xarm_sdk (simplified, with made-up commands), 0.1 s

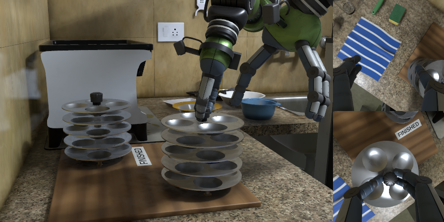R 485 188 1027, 11 -28 -96, -52 -83 18, 20, tips 0 -18 144, 12 18 146, -12 20 146. L 453 391 1078, 31 15 -94, 42 -91 -1, 120, tips 0 69 145, 12 -68 147, -12 -68 147. Camera 769 872 1188, -28 -93 -22, -96 29 0
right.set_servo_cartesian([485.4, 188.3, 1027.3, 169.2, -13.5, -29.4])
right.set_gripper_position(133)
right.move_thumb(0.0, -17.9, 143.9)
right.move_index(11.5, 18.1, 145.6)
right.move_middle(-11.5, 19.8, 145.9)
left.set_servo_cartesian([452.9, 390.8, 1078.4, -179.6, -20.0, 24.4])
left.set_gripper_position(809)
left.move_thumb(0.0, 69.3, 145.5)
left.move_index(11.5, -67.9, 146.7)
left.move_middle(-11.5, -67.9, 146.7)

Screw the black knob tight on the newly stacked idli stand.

right.set_servo_cartesian([484.2, 189.1, 1025.4, 169.0, -13.0, -29.5])
right.set_gripper_position(36)
right.move_thumb(0.0, -8.9, 140.9)
right.move_index(11.5, 9.2, 142.6)
right.move_middle(-11.5, 10.9, 142.9)
left.set_servo_cartesian([453.2, 391.2, 1078.3, -179.6, -20.0, 24.5])
left.set_gripper_position(810)
left.move_thumb(0.0, 69.0, 145.6)
left.move_index(11.5, -68.3, 146.6)
left.move_middle(-11.5, -68.3, 146.6)
